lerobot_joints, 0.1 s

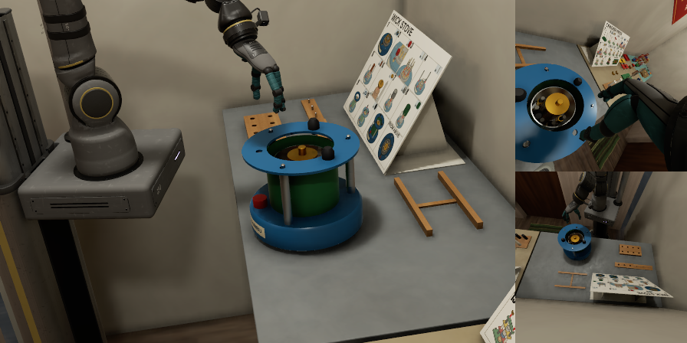R joints -30 -11 -24 121 -43 55 78, 427 -55 283, 0 0 -100, 63 -78 -1, 68, tips 13 -1 104, 20 79 107, 5 80 105. Torso joints 567. Base. Camera 616 -1187 734, -17 87 -46, 98 14 -10
{"j1.pos": -30.2, "j2.pos": -10.6, "j3.pos": -24.3, "j4.pos": 120.6, "j5.pos": -43.2, "j6.pos": 55.1, "j7.pos": 77.7, "grip.pos": 84, "thumb_x.pos": 12.7, "thumb_y.pos": -0.9, "thumb_z.pos": 104.4, "index_x.pos": 19.5, "index_y.pos": 79.1, "index_z.pos": 107.2, "middle_x.pos": 5.1, "middle_y.pos": 80.0, "middle_z.pos": 105.0, "t1.pos": 566.8, "forward.pos": 0.0, "left.pos": 0.0, "turn_left.pos": 0.0}

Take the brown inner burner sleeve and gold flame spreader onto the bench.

{"j1.pos": -30.6, "j2.pos": -7.1, "j3.pos": -26.9, "j4.pos": 119.4, "j5.pos": -40.6, "j6.pos": 45.7, "j7.pos": 67.8, "grip.pos": 84, "thumb_x.pos": 12.7, "thumb_y.pos": 0.1, "thumb_z.pos": 104.4, "index_x.pos": 19.5, "index_y.pos": 86.1, "index_z.pos": 105.1, "middle_x.pos": 5.1, "middle_y.pos": 79.6, "middle_z.pos": 105.0, "t1.pos": 566.8, "forward.pos": -0.2, "left.pos": 0.1, "turn_left.pos": 0.0}
